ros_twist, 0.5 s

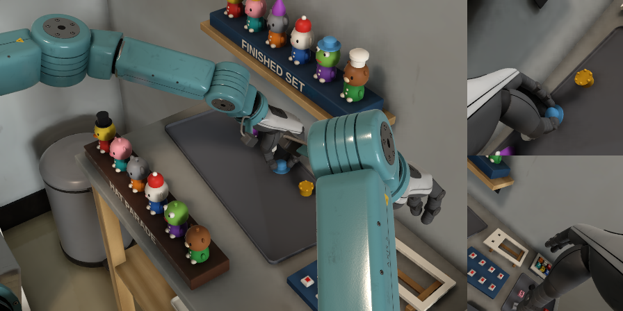R 570 -274 250, 0 0 -100, 100 0 0, 96, tips 15 -12 123, 21 106 124, 4 106 125. L 709 96 20, 0 0 -100, -99 17 0, 15, tips 16 -31 124, 24 -60 125, 6 -60 125. Base. Camera 120 -591 832, 43 61 -66, 82 -57 0

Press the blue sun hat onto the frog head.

right_twist: {linear: {x: 0.000, y: 0.000, z: 0.000}, angular: {x: 0.00, y: 0.00, z: 0.00}}
right_gripper: {position: 0.096}
right_thumb: {thumb_x: 0.000, thumb_y: 0.000, thumb_z: 0.000}
right_index: {index_x: 0.000, index_y: 0.000, index_z: 0.000}
right_middle: {middle_x: 0.000, middle_y: 0.000, middle_z: 0.000}
left_twist: {linear: {x: -0.044, y: -0.004, z: 0.042}, angular: {x: 0.00, y: 0.00, z: 0.00}}
left_gripper: {position: 0.000}
left_thumb: {thumb_x: 0.000, thumb_y: 0.000, thumb_z: 0.000}
left_index: {index_x: 0.000, index_y: 0.002, index_z: 0.000}
left_middle: {middle_x: 0.000, middle_y: 0.000, middle_z: 0.000}
cmd_vel: {linear: {x: 0.000, y: 0.000}, angular: {z: 0.000}}
